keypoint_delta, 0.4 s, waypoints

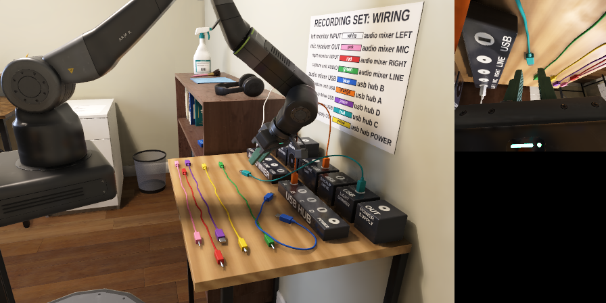R 88 327 853, -41 79 46, -75 0 -66, 23. Base. Camera 1153, 0 34 94, 100 0 0

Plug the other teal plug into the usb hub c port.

R477546526501500500501500500 B500500500
